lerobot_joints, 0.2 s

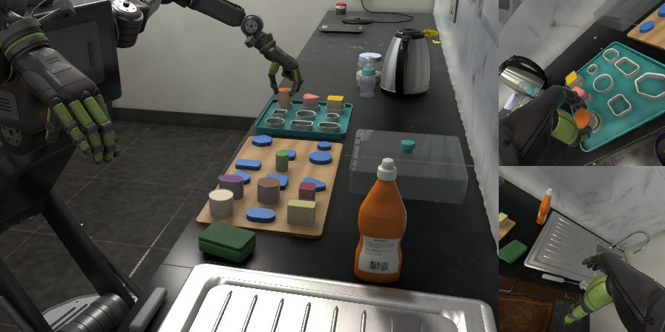R joints 76 67 -40 114 75 -98 37, 450 -329 291, 0 0 -100, 100 0 0, 96, tips 15 -12 123, 21 106 124, 4 106 125, -13 107 122, -28 104 102. L joints 63 114 -89 94 107 -29 -11, 286 652 64, -1 0 -100, -96 -28 0, 34, tips 14 -23 124, 24 -70 125, 7 -73 126, -10 -43 56, -22 -41 51. Torso joints 389. Base. Camera 1033 -844 602, -46 78 -43, 87 50 -1
{"right_j1.pos": 76.4, "right_j2.pos": 67.1, "right_j3.pos": -40.1, "right_j4.pos": 113.8, "right_j5.pos": 74.6, "right_j6.pos": -98.4, "right_j7.pos": 37.5, "right_grip.pos": 100, "right_thumb_x.pos": 15.0, "right_thumb_y.pos": -12.0, "right_thumb_z.pos": 123.1, "right_index_x.pos": 21.1, "right_index_y.pos": 105.6, "right_index_z.pos": 124.2, "right_middle_x.pos": 4.0, "right_middle_y.pos": 106.3, "right_middle_z.pos": 125.3, "right_ring_x.pos": -12.5, "right_ring_y.pos": 106.7, "right_ring_z.pos": 121.6, "right_little_x.pos": -28.1, "right_little_y.pos": 104.4, "right_little_z.pos": 102.2, "left_j1.pos": 62.6, "left_j2.pos": 114.1, "left_j3.pos": -88.8, "left_j4.pos": 94.1, "left_j5.pos": 107.2, "left_j6.pos": -29.1, "left_j7.pos": -11.4, "left_grip.pos": 35, "left_thumb_x.pos": 14.4, "left_thumb_y.pos": -22.8, "left_thumb_z.pos": 123.8, "left_index_x.pos": 23.8, "left_index_y.pos": -70.5, "left_index_z.pos": 125.0, "left_middle_x.pos": 6.5, "left_middle_y.pos": -73.0, "left_middle_z.pos": 125.6, "left_ring_x.pos": -10.3, "left_ring_y.pos": -42.9, "left_ring_z.pos": 56.2, "left_little_x.pos": -21.9, "left_little_y.pos": -41.5, "left_little_z.pos": 51.4, "t1.pos": 388.9, "forward.pos": 0.0, "left.pos": 0.0, "turn_left.pos": 0.0}

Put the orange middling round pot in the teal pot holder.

{"right_j1.pos": 76.4, "right_j2.pos": 67.1, "right_j3.pos": -40.1, "right_j4.pos": 113.8, "right_j5.pos": 74.6, "right_j6.pos": -98.4, "right_j7.pos": 37.5, "right_grip.pos": 100, "right_thumb_x.pos": 14.9, "right_thumb_y.pos": -12.0, "right_thumb_z.pos": 123.1, "right_index_x.pos": 21.1, "right_index_y.pos": 105.6, "right_index_z.pos": 124.2, "right_middle_x.pos": 3.9, "right_middle_y.pos": 106.3, "right_middle_z.pos": 125.3, "right_ring_x.pos": -12.6, "right_ring_y.pos": 106.7, "right_ring_z.pos": 121.6, "right_little_x.pos": -28.2, "right_little_y.pos": 104.3, "right_little_z.pos": 102.2, "left_j1.pos": 62.5, "left_j2.pos": 113.8, "left_j3.pos": -89.8, "left_j4.pos": 94.0, "left_j5.pos": 107.3, "left_j6.pos": -27.9, "left_j7.pos": -11.5, "left_grip.pos": 20, "left_thumb_x.pos": 15.3, "left_thumb_y.pos": -42.8, "left_thumb_z.pos": 118.2, "left_index_x.pos": 22.5, "left_index_y.pos": -62.2, "left_index_z.pos": 123.1, "left_middle_x.pos": 6.3, "left_middle_y.pos": -60.9, "left_middle_z.pos": 122.1, "left_ring_x.pos": -10.6, "left_ring_y.pos": -42.4, "left_ring_z.pos": 55.7, "left_little_x.pos": -21.2, "left_little_y.pos": -40.6, "left_little_z.pos": 52.2, "t1.pos": 388.9, "forward.pos": 0.0, "left.pos": 0.0, "turn_left.pos": 0.0}
